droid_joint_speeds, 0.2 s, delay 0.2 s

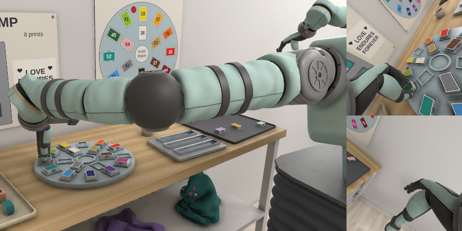R joints 85 91 -52 124 -130 90 -148, 506 -267 1010, 0 0 -100, 100 0 0, 81, tips 13 -10 103, 18 89 104, 3 90 105. L joints -5 87 9 72 134 -58 -31, 448 630 836, 4 -1 -100, -97 24 -4, 14, tips 13 -25 105, 18 -51 106, 3 -52 105. Torso joints 166. Base. Camera -345 805 1199, 79 -53 -31, -55 -84 5

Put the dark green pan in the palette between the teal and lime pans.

[0.00, 0.00, 0.00, 0.00, 0.00, 0.00, 0.00, 0.00, 0.000, 0.000, 0.000, 0.000, 0.000, 0.000, 0.000, 0.000, 0.000, -0.01, 0.00, -0.01, 0.02, -0.02, 0.03, 0.02, 0.99, 0.000, 0.000, 0.000, 0.000, 0.000, 0.000, 0.000, 0.000, 0.000, 0.000, 0.000, 0.000, 0.00]
